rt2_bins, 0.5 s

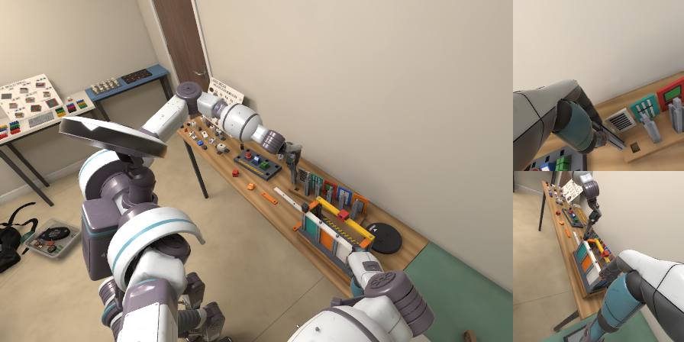R 430 -569 344, 0 0 -100, 71 70 0, 119, tips 21 -14 152, 30 130 154, 6 130 154. L 772 27 171, 4 2 -100, -97 -25 -4, 4, tips 21 -39 153, 24 -73 155, 9 -54 84. Camera 105 -689 1065, 39 62 -68, 78 -61 -11

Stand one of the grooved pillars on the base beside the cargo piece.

0 128 128 128 128 128 128 0 128 128 128 128 128 128 128 128 128 143 212 133 128 129 123 255 128 128 128 128 127 128 128 127 127
